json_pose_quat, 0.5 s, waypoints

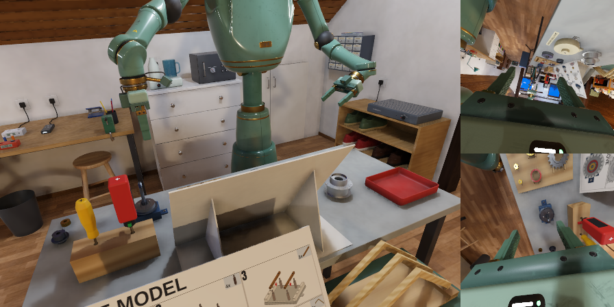R 464 -574 267, 1 1 -100, 100 0 1, 75. L 348 211 213, 4 -85 -52, 100 7 -3, 85. Base. Camera 1216 -598 516, -85 32 -43, 38 92 -6
{"right": {"position": [0.464, -0.574, 0.267], "rotation": [0.000, 0.707, 0.707, 0.006], "gripper": 0.075}, "left": {"position": [0.348, 0.211, 0.213], "rotation": [0.348, 0.590, 0.642, -0.344], "gripper": 0.085}, "base": [0.000, 0.000, 0.000]}

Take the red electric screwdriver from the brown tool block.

{"right": {"rotation": [0.001, 0.706, 0.708, 0.004]}, "left": {"position": [0.344, 0.214, 0.213], "rotation": [0.357, 0.606, 0.615, -0.355]}}
